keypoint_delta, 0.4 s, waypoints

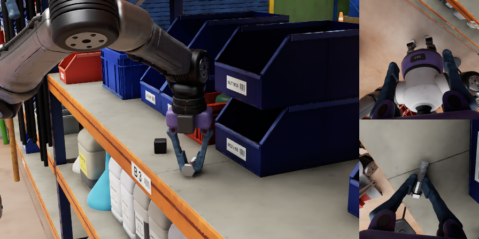R 14 389 1046, 1 100 7, 98 0 -21, 10. L -442 90 1305, 0 100 0, 93 0 -37, 100. Camera 405, -1 27 96, 100 2 0

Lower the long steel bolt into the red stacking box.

R503492481504501490484500511 L499500500500499500500500500
